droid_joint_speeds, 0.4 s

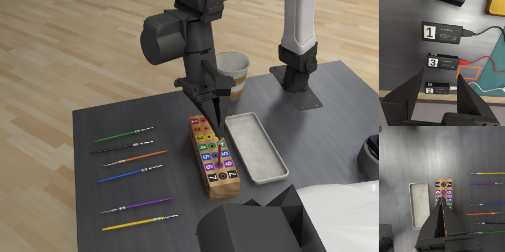R joints 27 14 91 69 71 108, 348 -47 934, -7 34 -94, 98 18 -1, 4. L joints 1 22 79 77 91 -1, 395 296 918, 4 2 -100, 4 100 2, 75. Camera 479 364 1360, -13 -71 -69, -98 21 -2

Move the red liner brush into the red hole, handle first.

[0.00, 0.00, -0.14, 0.14, 0.00, 0.00, 1.00, 0.00, 0.00, 0.00, 0.00, 0.00, 0.00, 0.00]
